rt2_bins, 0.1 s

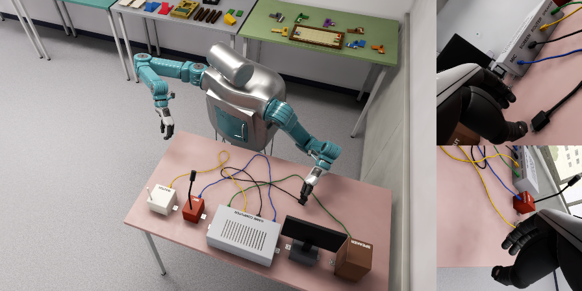R 446 -191 133, 32 -11 -94, 34 94 0, 30, tips 15 24 124, 21 69 126, 5 69 125. L 297 508 62, 36 13 -92, -93 6 -35, 35, tips 16 -22 124, 21 -72 125, 4 -72 125. Base. Camera 1096 639 1286, -50 -39 -77, -60 80 -1

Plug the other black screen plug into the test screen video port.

0 128 128 128 128 128 128 177 128 128 128 128 128 128 128 128 128 130 126 124 127 140 128 163 128 128 128 128 128 128 128 128 128 128 128 128
